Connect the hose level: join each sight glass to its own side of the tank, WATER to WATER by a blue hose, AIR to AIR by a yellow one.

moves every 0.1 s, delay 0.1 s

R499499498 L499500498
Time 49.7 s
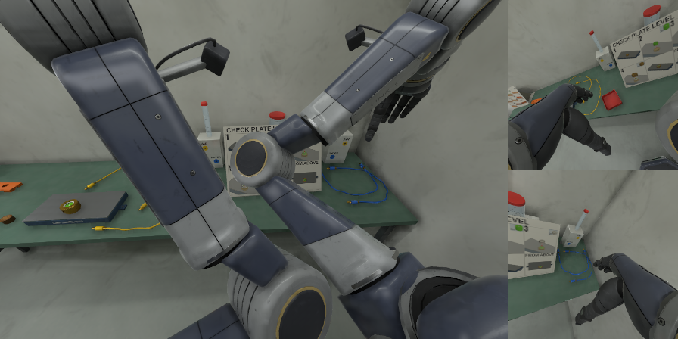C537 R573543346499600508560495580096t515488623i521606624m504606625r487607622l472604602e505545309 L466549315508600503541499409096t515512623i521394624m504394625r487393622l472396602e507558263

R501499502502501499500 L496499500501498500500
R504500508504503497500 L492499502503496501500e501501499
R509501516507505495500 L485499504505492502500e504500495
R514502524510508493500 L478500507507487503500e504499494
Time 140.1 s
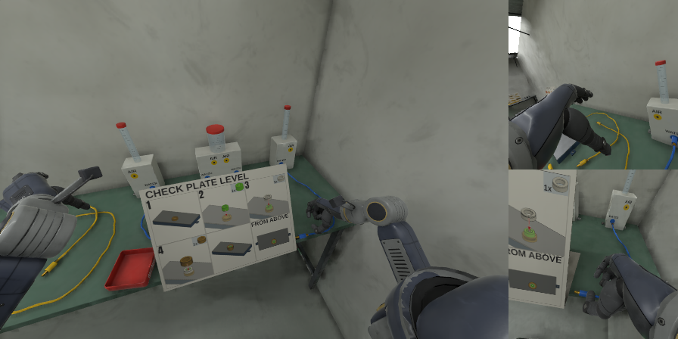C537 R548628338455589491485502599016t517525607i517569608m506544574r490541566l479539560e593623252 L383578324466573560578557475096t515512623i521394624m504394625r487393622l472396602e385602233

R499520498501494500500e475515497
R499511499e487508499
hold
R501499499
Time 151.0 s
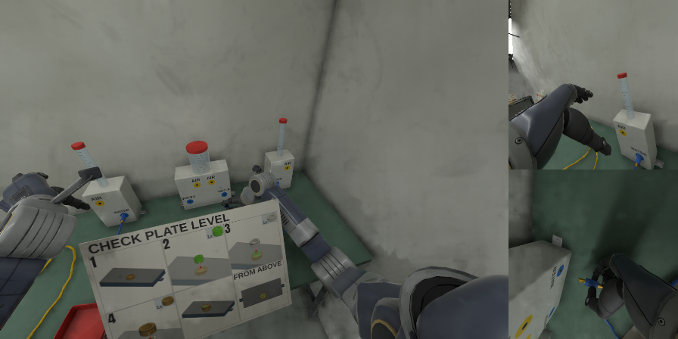C537 R472638363408538512539591511003t518534606i520557608m507546562r489543555l478542551e553621297 L383578324466573560578557475096t515512623i521394624m504394625r487393622l472396602e385602233

R495500517498506499500
R496499514499505499500
R498499510
R499499507
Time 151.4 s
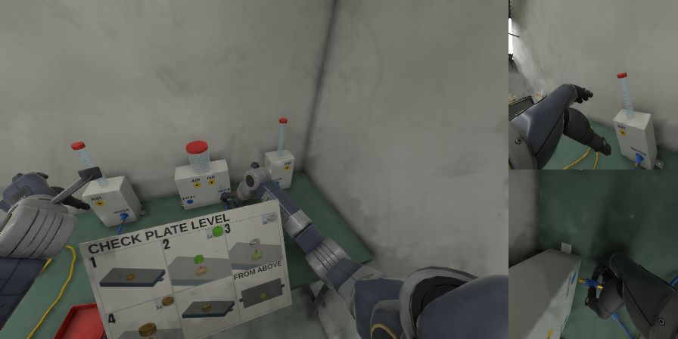C537 R469639371410539519541591505003t518534606i520557608m507546562r489543555l478542551e550617301 L383578324466573560578557475096t515512623i521394624m504394625r487393622l472396602e385602233

R499500505
hold
R501499501
Rt503511495i501489493
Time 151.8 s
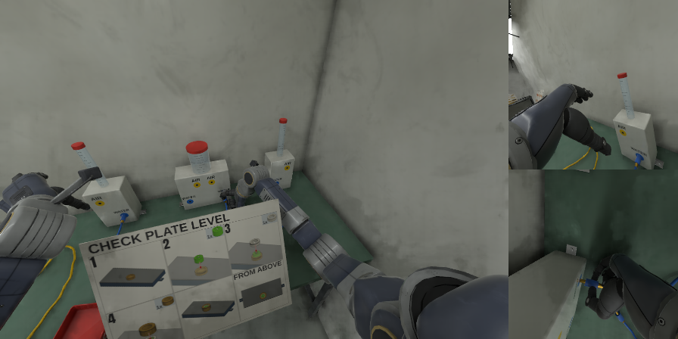C537 R468639373410539520541591505002t517534606i520557608m507546562r489543555l478542551e549616303 L383578324466573560578557475096t515512623i521394624m504394625r487393622l472396602e385602233

Rt503513493i501487491
Rt504515492i501485490
Rt502518489i500483489
R500499501t503521487i503480487
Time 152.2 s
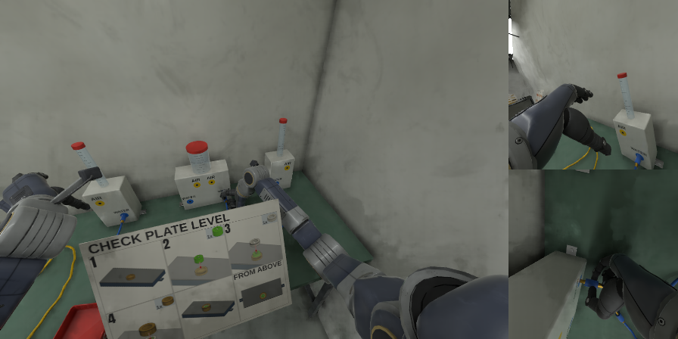C537 R469639374410539520541591505002t517534606i520557607m507546562r489543555l478542551e549616303 L383578324466573560578557475096t515512623i521394624m504394625r487393622l472396602e385602233

R499499504t503522487
R498498507t504520488i504481488
R497497510t505521487i504479487
R496496511
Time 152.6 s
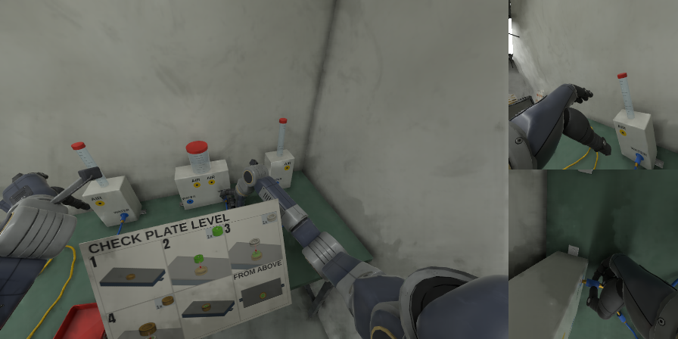C537 R468639375410540520541591505001t515535605i519557607m507546562r489543555l478542551e548615304 L383578324466573560578557475096t515512623i521394624m504394625r487393622l472396602e385602233

R497495513501501501500
R496495512
hold
R499497505
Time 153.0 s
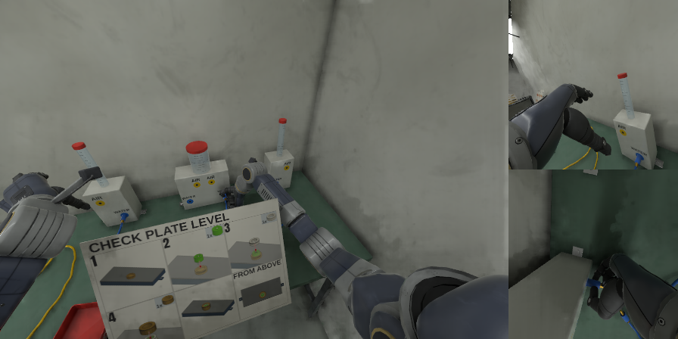C537 R467638378410540520541591503001t514536605i519558607m507546562r489543555l478542551e546613307 L383578324466573560578557475096t515512623i521394624m504394625r487393622l472396602e385602234

R500499502e503498501
R500500500
hold
hold
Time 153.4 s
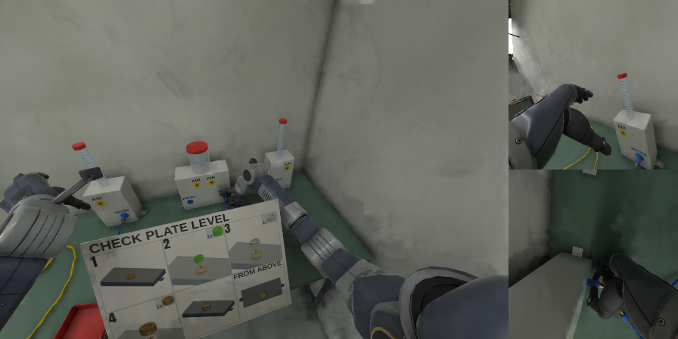C537 R467639377410539520541591504001t515535605i519558607m507546562r489543555l478542551e547613306 L383579324466573560578557475096t515512623i521394624m504394625r487393622l472396602e385602233

hold
R501500498 L498501492499500498500
R502500496r501500500l500499500 L494503483499501496500
R501500497t504514492i503486491m500499503r500499502l500499502 L489506469498502493500
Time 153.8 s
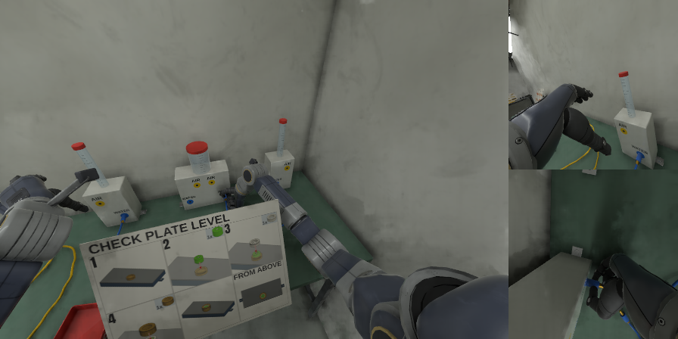C537 R468638376410539520541591504001t516535605i519558608m507546562r489543555l478542551e548614305 L382579321468574559579555474096t515512623i521394624m504394625r487393622l472396602e385602232

R500500499t502502499i500500497m500499506r500498506l501499503 L485509457496502490500e503511462
Rt501492501i499510500m500499509r500497507l501498507 L483510452494502488500e504510459
R500500500t501491501i499511500m500500506r500499507l500499504 L482510453494503487500e508509461
Rt501489502i499510501m500500502r500500505 L483510455494503487500e509507464
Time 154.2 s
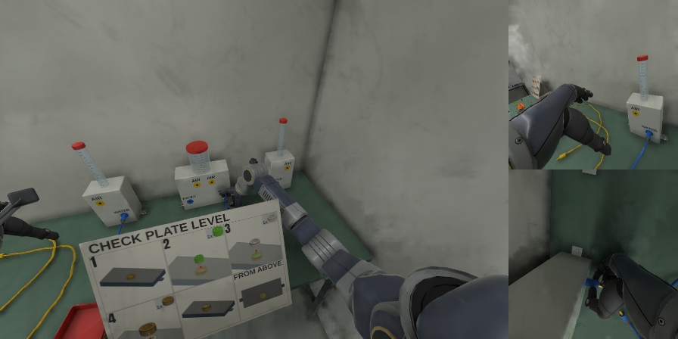C537 R468638377410539520541591505008t517531606i518564607m507544570r490540562l479540556e548614305 L376583303482582555586540468096t515512623i521394624m504394625r487393622l472396602e387607216

R501499499t500495500i499504500m499500503r500500503l500500502 L485509460494502488500e508504471
R509497496500498499500t500499500m499500503r500500503 L491506474495502491500
R517493494501495498500i500501500m500500504 L496503488497501495500
R527486491502491497500i500500501m500499502r500500501l501500501 L500500496
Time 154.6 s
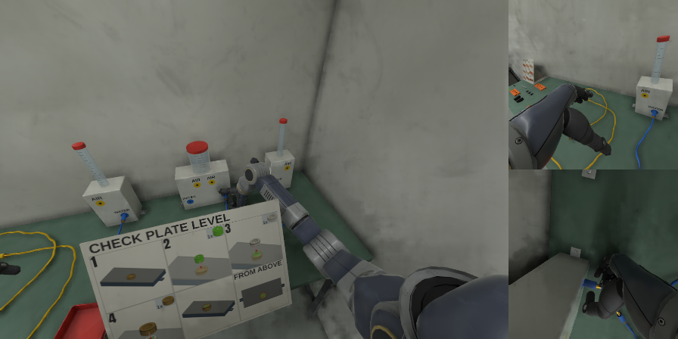C537 R470637376410540518542591506018t517524607i517570607m506544573r490540567l478540558e549614305 L371587289497587549590524463096t515512623i521394624m504394625r487393622l472396602e391610203

R533481487503486496500r500500499
R529482486503484495500i500499500m500500499l501499501
R522484487504483494500
R516487489505482494500
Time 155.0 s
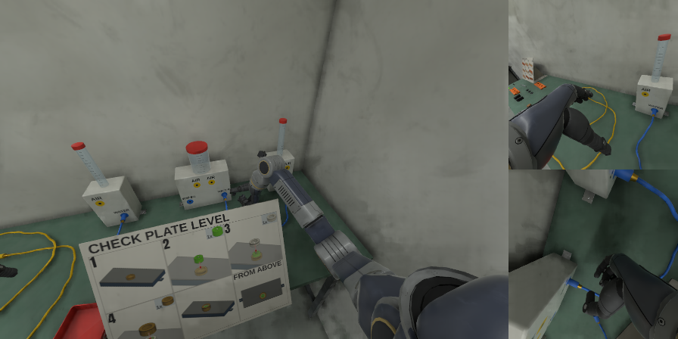C537 R482631370411546501545587519017t517525607i517570608m506544574r490540566l479539559e556614304 L371587288498587549590523463096t515512623i521394624m504394625r487393622l472396602e391609203

R512489490504482495500e510490507
R509491491505483495500
R508493491505483496500 L501499499
R507494491505483496500
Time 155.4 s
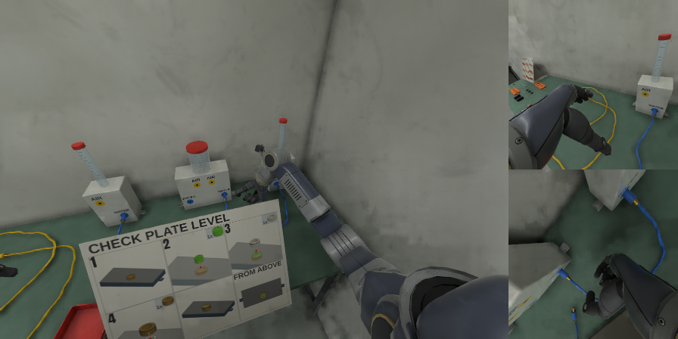C537 R487627365418554482545581538017t517525607i517569608m506544574r490540566l479539560e560611307 L371587288498587549590523463096t515512623i521394624m504394625r487393622l472396602e391609203

R505495491506483496500
R503496491506483496500
R503497491506483497500
R503499491507483498500
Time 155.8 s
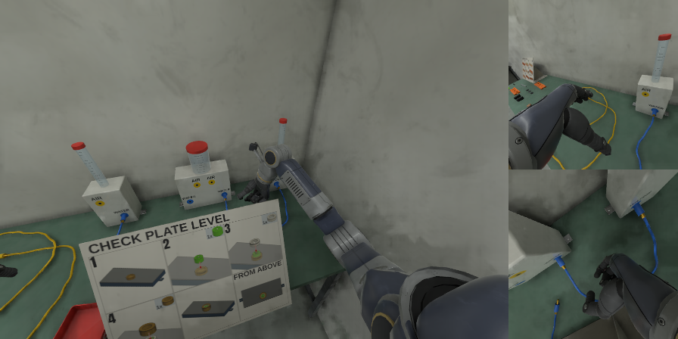C537 R490625361428561466537574556017t517525607i517569608m506544574r490540566l479539560e562608308 L371587288498587549590523463096t515512623i521394624m504394625r487393622l472396602e391609203

R503500491507483498500
R502500491506483498500e506496501
R501500492507483498500
R501502492507483499500
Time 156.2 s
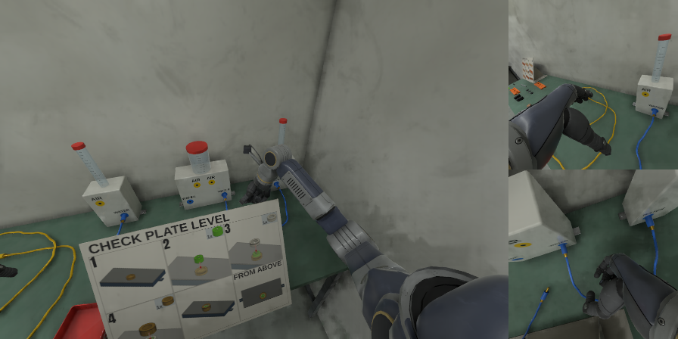C537 R491626356441567455522567571017t517525607i517569608m506544574r490540566l479539560e564608308 L371587288498587549590523463096t515512623i521394624m504394625r487393622l472396602e391609203

R501503492507484500500
R501503492507484500500
R501502492506484500500
R501502495505488501500
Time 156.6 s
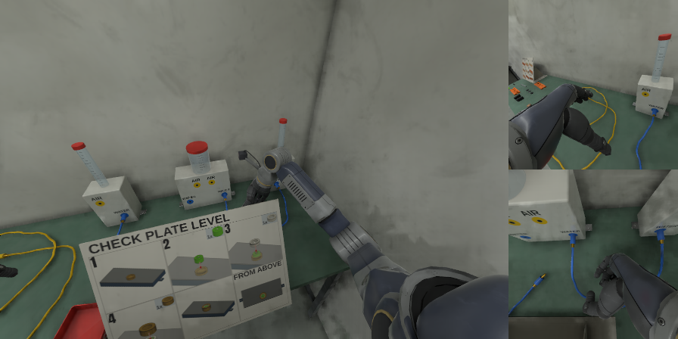C537 R491627353454573449503558581017t517525607i517569608m506544574r490540566l479539560e566608307 L371587288498587549590523463096t515512623i521394624m504394625r487393622l472396602e391609203

R500501497504492501500
R501500498502496500500
R501499499
hold
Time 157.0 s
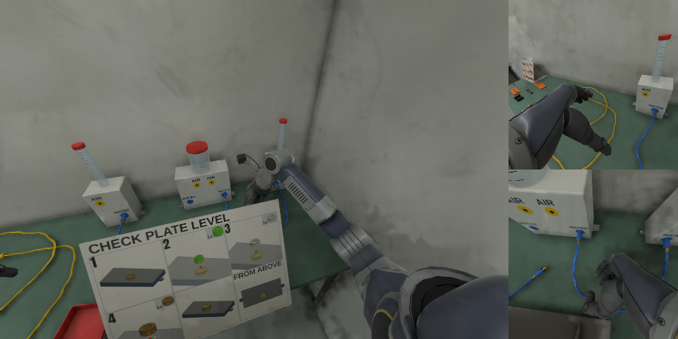C537 R492628352459575448494555584017t517525607i517569608m506544574r490540566l479539560e566609307 L371587288498587549590523463096t515512623i521394624m504394625r487393622l472396602e391609203

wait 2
R501497499 L501496499
R501491499e501490501 L501491499e499491500
R501485500e501482501 L501485499e501485500
R501480500e500479501 L501480499e501480500
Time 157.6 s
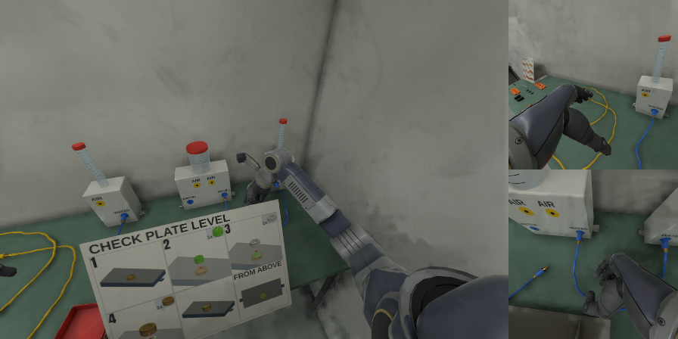C537 R492627352459575448494555583017t517525607i517569608m506544574r490540566l479539560e567608307 L371587288498587549590523463096t515512623i521394624m504394625r487393622l472396602e390609203

R501477499e499478501 L501476499e498477501
R501474499e499477502 L500473499e496475502
R500475499e499477502 L501474499e497476502
R500478499e499478501 L501478499e499479501
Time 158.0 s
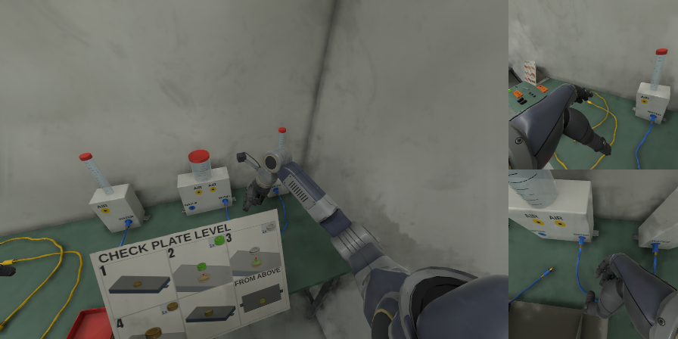C537 R492626352459575448494555584017t517525607i517569608m506544574r490540566l479539560e567607307 L370586288498587549590523463096t515512623i521394624m504394625r487393622l472396602e390608203

R501479499e500479501 L501480499e500480501
R501481499e500480500 L501481499e500481501
R501480499e499480500 L501480500e500480501
R501479499e499480500 L501479500e500480501
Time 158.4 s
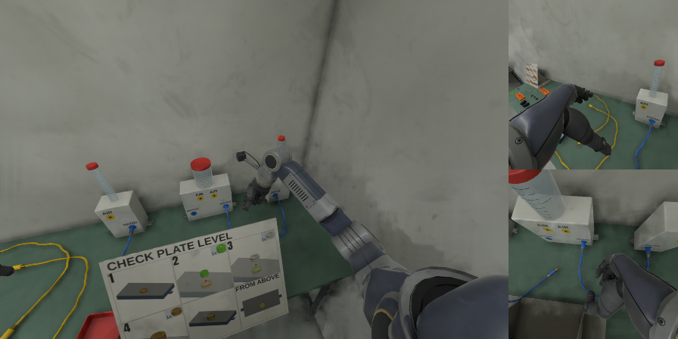C537 R492626352459575448494555584017t517525607i517569608m506544574r490540566l479539560e567607308 L371586288498587549590523463096t515512623i521394624m504394625r487393622l472396602e390608203

R501479499e499479501 L501479499e500480501
R501480499e499480501 L501480499e500480500
R501481499e499480500 L501480499e500480500
R501480499e499479500 L501479499e500480501
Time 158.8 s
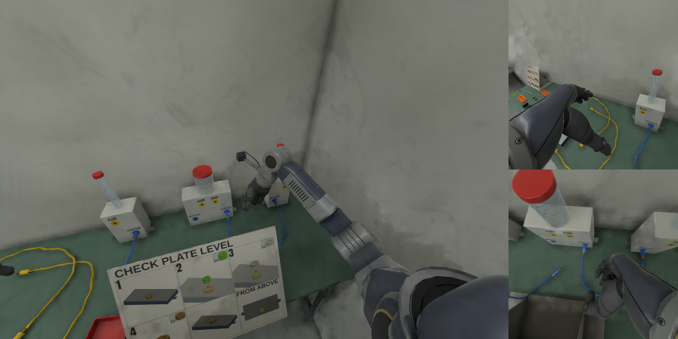C537 R492626352459575448494555584017t517525607i517569608m506544574r490540566l479539560e567607307 L371586288498587549590523463096t515512623i521394624m504394625r487393622l472396602e390608203

R501479499e500478501 L501479499e500480501
R501479500e500479501 L502479499e499479501
R501480500e499480501 L502479499e500480501
R501483499e499481499 L501483499e503483500
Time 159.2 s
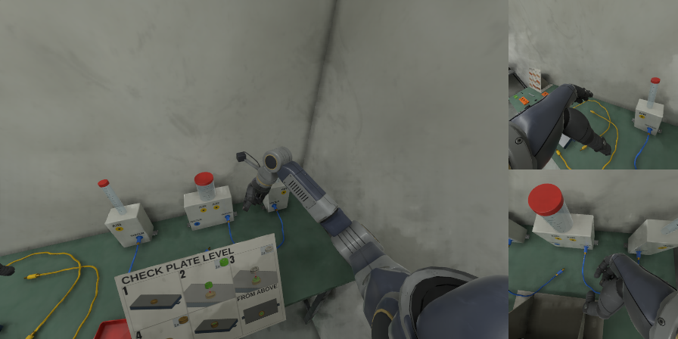C537 R492626352459575448494555584017t517525607i517569608m506544574r490540566l479539560e567607307 L371586288498587549590523463096t515512623i521394624m504394625r487393622l472396602e390608203

R501488498e500485498 L501489499e505488498
L501494499
hold
R501499500
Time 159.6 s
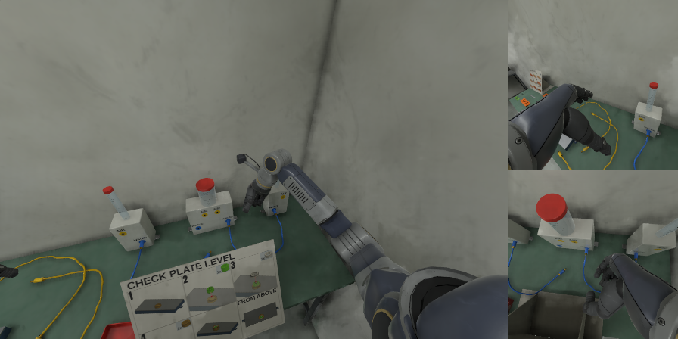C537 R492628352459575448494555584017t517525607i517569608m506544574r490540566l479539560e567608307 L371588288498587549590523463096t515512623i521394624m504394625r487393622l472396602e391609202

hold
hold
L501499498
B500503500
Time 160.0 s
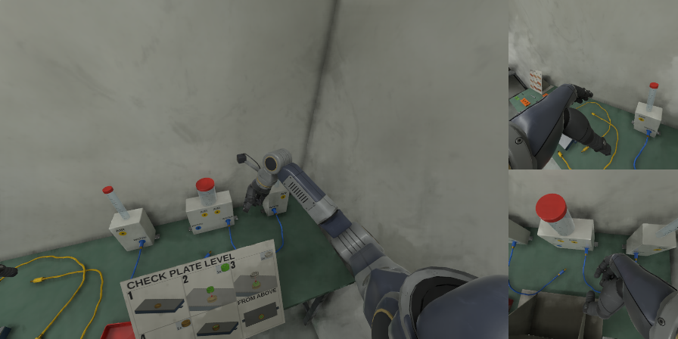C537 R492628352459575448494555584017t517525607i517569608m506544574r490540566l479539560e567608307 L371587288498587549590523463096t515512623i521394624m504394625r487393622l472396602e391609202

B500508500
B501515500
B501521500
B502528500
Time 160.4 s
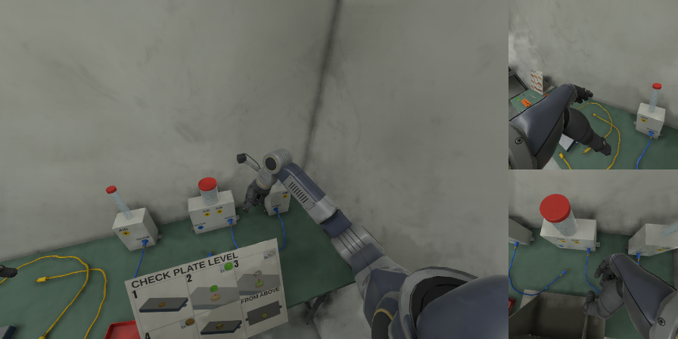C537 R491628352458575448494555583017t517525607i517569608m506544574r490540566l479539560e567608307 L370587288497587549590523463096t515512623i521394624m504394625r487393622l472396602e391609202

R497499498 B502534500
B502539500
B502544500
B503549500
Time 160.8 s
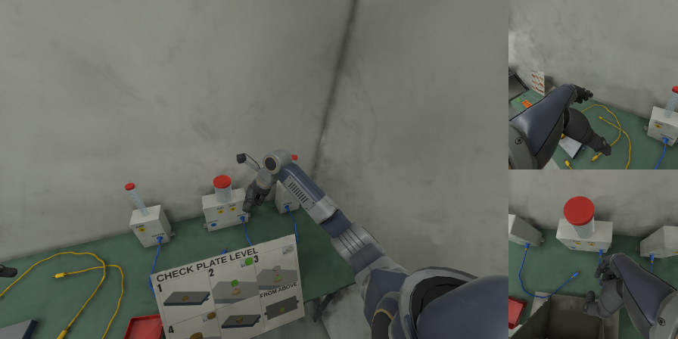C537 R491628352458575448494555583017t517525607i517569608m506544574r490540566l479539560e569608307 L371587288498587549590523463096t515512623i521394624m504394625r487393622l472396602e393609203

B503553500
B503556501
B503559501
B503562500
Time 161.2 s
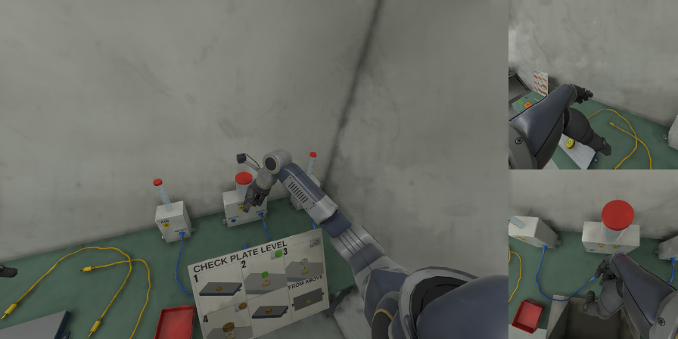C537 R491628352458575448494555583017t517525607i517569608m506544574r490540566l479539560e566608307 L371587288498587549590523463096t515512623i521394624m504394625r487393622l472396602e390609202

B503563500
B503564500
B503564500
B503564500
